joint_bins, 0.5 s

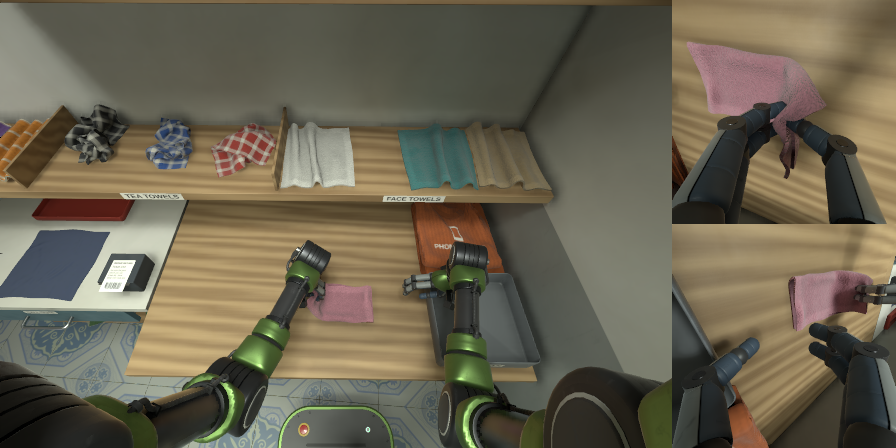R joints 14 3 89 -3 -91 -100, 476 -240 127, 4 61 -79, 6 79 61, 55, tips 0 -36 145, 12 35 147, -12 35 147. L joints -22 10 75 -22 -93 -68, 488 63 78, 0 -28 -96, 0 96 -28, 0, tips 0 8 145, 12 -5 147, -12 -5 147. Torso joints 806. Base. Head 0 54. Camera 107 -1 1002, 58 0 -82, 0 -100 0

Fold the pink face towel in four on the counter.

128 128 128 128 128 128 112 128 128 128 128 128 128 128 128 128 111 136 127 123 114 142 0 128 128 128 128 128 128 128 128 128 128 128 128 128 128 128
